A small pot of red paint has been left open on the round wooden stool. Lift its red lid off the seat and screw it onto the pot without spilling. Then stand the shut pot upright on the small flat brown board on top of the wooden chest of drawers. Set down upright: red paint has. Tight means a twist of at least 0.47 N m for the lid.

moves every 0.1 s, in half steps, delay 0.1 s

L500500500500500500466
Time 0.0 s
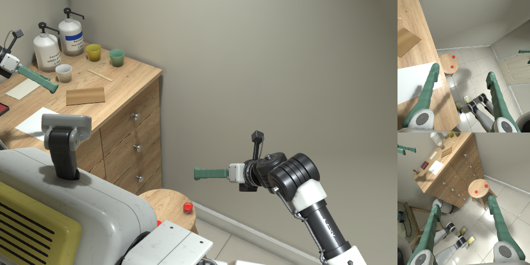C540 R526744494453564561588532534124e596725389 L395738581576564509543459420124e292704514

L511510491498496501500
L529524475494490502500
L540534466492486506500e507564521
L541536463492484506500e510552520
L538534462490484506500e508530514
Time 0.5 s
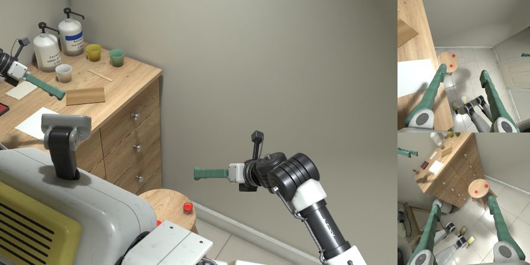C540 R526744494453564561588532534124e596725389 L402744575573567513552457426090e294716517

L540536461490482506500e516534522
L544534460490480506500e527548532
L545542457488480507500
L548544458486478508500
L554546458484474509500
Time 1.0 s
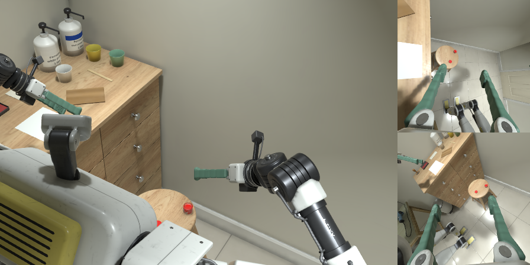C540 R526744494453564561588532534124e596725389 L414754564566573519568454443090e302728527

L555544460485474511500e574530567
L550538470487476510500e560496555
L545534479488480507500e549476545
L543534484488480507500e551470544
L546534491488480507500e558468545
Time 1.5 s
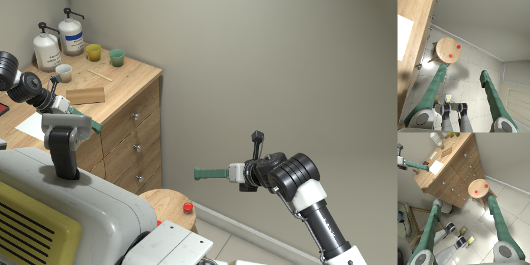C540 R526744494453564561588532534124e596725389 L427765557555580523581454465090e319728541

L550532501490480506500e566468544
L556534509490478508500e576468546
L568538528492472508500e601466549
L575536551495468509500e611468547
L572530569495468509500e611466536
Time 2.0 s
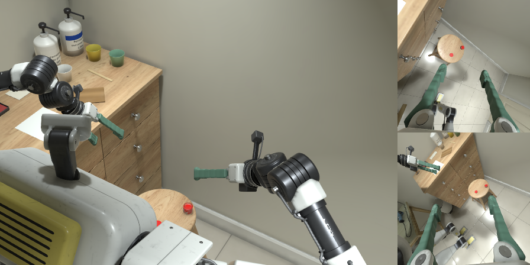C540 R526744494453564561588532534124e596725389 L444774563544586528590458489090e342719554

L564522580495468509500e598464526
L558516586495470509500e590460519
L552512587496472506500e583454511
L547508582496476506500e571448505
L542508574498480505500e570460501
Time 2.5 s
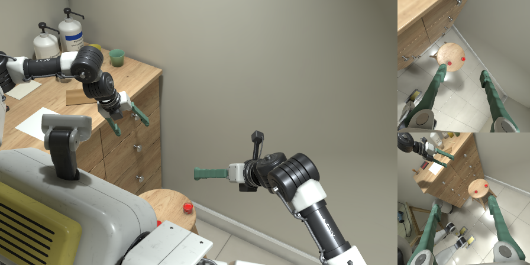C540 R526744494453564561588532534124e596725389 L460779585528590533593465515090e367707558

L537506563499484503500e558480499
L527506545499488503500e547484498
L514504522
hold
hold
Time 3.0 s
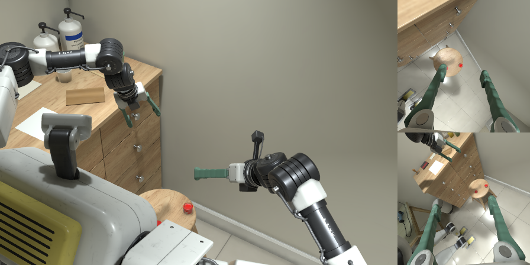C540 R526744494453564561588532534124e596724389 L466780595523591534592468524090e377703558

hold
R500502500 L500504500
R500510500e501520508 L500512500e499528503
R500524500e501540513 L500526500e499552507
R501538502e500554515 L500542500e499568509
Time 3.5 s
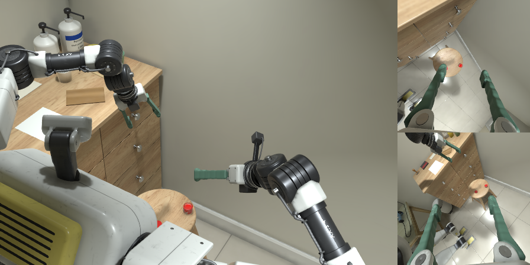C540 R526747494453564561588532534124e596729390 L465783595523591534592468524090e377709559

R502546504e500556511 L503546501e501570508
R500558500498500501500e501562508 L502558499e501576508
R500554500e501560508 L500554500e501570508
R500542500e501550508 L500542500500500500500e500554506
R500534500e502542506 L500534500e500540506
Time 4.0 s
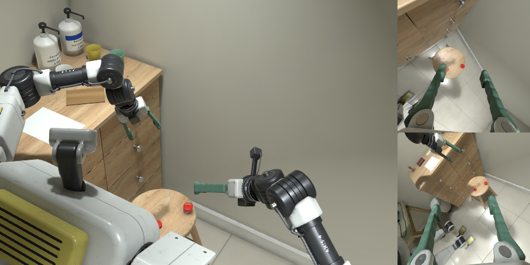C540 R526760494453564560588533534124e596744393 L465796595523591534592468524090e377727561

R500534500e503540507 L500534500e500534506
R500538500e503544507 L500538500e499536507
R500536500e503542507 L502536499e499534507
R500536500e503542507 L501536502e499534507
R500538500e503544507 L500536500e499534509
